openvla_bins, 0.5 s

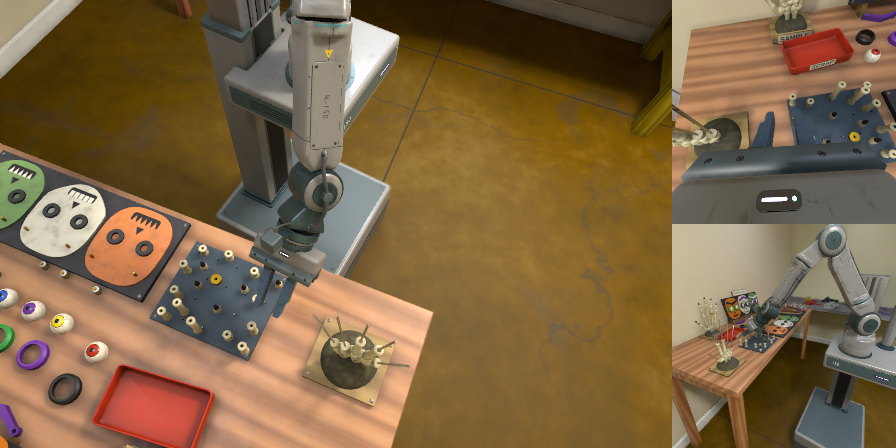R -112 136 784, -36 88 32, -88 -43 18, 27. Base. Camera 871, 3 -48 -88

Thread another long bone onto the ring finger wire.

47 123 137 127 135 138 62 128 128 128
